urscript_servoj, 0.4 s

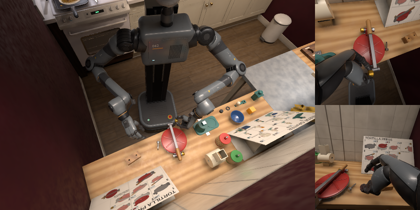R joints -11 51 -13 131 38 -35 48, 518 -195 139, 25 58 -77, 96 -4 28, 24, tips 17 18 124, 26 74 125, 6 44 75, -13 41 67. L joints 35 52 -47 121 72 -73 95, 459 29 106, -49 -65 -58, -69 -13 71, 6, tips 14 -30 124, 25 -59 124, 6 -45 63, -14 -43 57. Torso joints 723. Base. Camera 805 -192 1070, -44 11 -89, 16 99 4
servoj([-0.1974, 0.8881, -0.2216, 2.2789, 0.6579, -0.6060, 0.8404]) # right
rq_move(190) # right
set_thumb([0.017, 0.018, 0.124]) # right
set_index([0.026, 0.074, 0.125]) # right
set_middle([0.006, 0.044, 0.075]) # right
set_ring([-0.013, 0.041, 0.067]) # right
servoj([0.6103, 0.9107, -0.8204, 2.1116, 1.2578, -1.2788, 1.6654]) # left
rq_move(239) # left
set_thumb([0.014, -0.030, 0.124]) # left
set_index([0.025, -0.059, 0.124]) # left
set_middle([0.006, -0.045, 0.063]) # left
set_ring([-0.014, -0.043, 0.057]) # left
set_torso([0.723])
set_base([0.000, 0.000, 0.0000])

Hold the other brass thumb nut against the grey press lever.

servoj([-0.1981, 0.8872, -0.2216, 2.2796, 0.6555, -0.6063, 0.8408]) # right
rq_move(192) # right
set_ring([-0.013, 0.041, 0.066]) # right
servoj([0.5248, 0.9093, -0.8220, 2.0638, 1.2722, -1.2285, 1.7134]) # left
rq_move(255) # left
set_thumb([0.017, -0.035, 0.123]) # left
set_index([0.025, -0.056, 0.123]) # left
set_middle([0.006, -0.044, 0.066]) # left
set_ring([-0.014, -0.041, 0.059]) # left
set_base([0.000, 0.000, -0.0005])
